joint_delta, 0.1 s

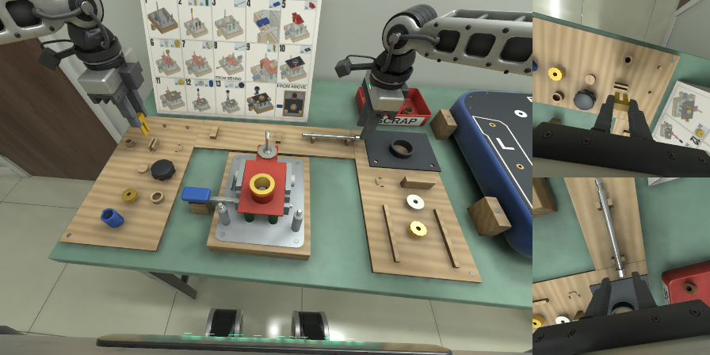R joints 91 37 -104 78 -86 77 -46, 526 -215 52, 0 0 -100, 100 -6 0, 35. L joints 96 50 -103 85 -85 82 -59, 502 290 95, 0 -1 -100, 100 -6 0, 23. Torso joints 379. Base. Head 2 55. Camera 112 2 433, 57 2 -82, 3 -100 0

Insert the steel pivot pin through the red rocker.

R498499499497498497499500 L500500500500500500500477 E501500
